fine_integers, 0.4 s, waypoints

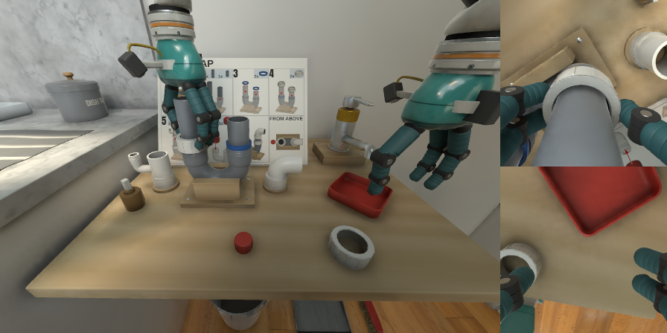R 422 -230 99, 0 0 -100, 26 -97 0, 77, tips 0 -48 145, 12 47 147, -12 47 146. L 514 114 136, -2 0 -100, 58 81 -1, 49, tips 0 33 145, 12 -33 146, -12 -33 146. Base. Head 1 31. Camera 198 1 256, 86 1 -51, 1 -100 0
42179,-22959,9906,-31115,-4137,-70,7737,0,-4780,14541,1151,4676,14653,-1152,4659,14640,51437,11403,13578,-9597,-29762,88,4904,0,3291,14497,1151,-3332,14629,-1152,-3313,14650,0,0,0,92,5347

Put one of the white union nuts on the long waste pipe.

42173,-22935,9906,-31115,-4137,-66,7764,0,-4819,14539,1151,4664,14640,-1152,4694,14623,51449,11393,13468,-19523,-24429,57,3453,0,1541,14027,1151,-1890,14350,-1152,-1879,14383,-1,-13,2,82,5347
